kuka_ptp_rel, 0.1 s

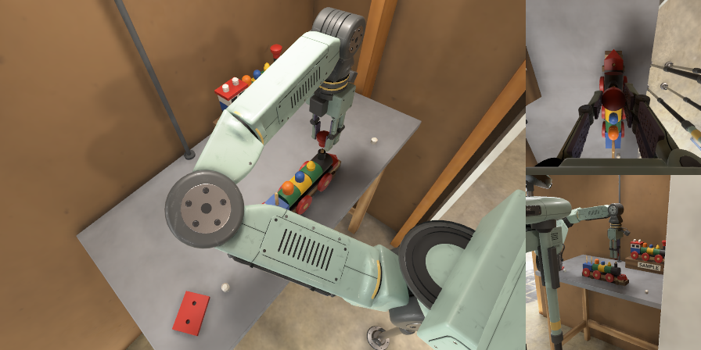R joints -37 114 66 117 58 98 2, 548 -183 174, 0 0 -100, -100 -1 0, 34. Torso joints 612. Base. Camera 303 227 667, 46 -38 -81, -72 -69 -9

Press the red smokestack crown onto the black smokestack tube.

PTP_REL {A1 -0.08, A2 -0.14, A3 0.18, A4 0.35, A5 0.17, A6 -0.25, A7 -0.12}
GRIP(24.6)
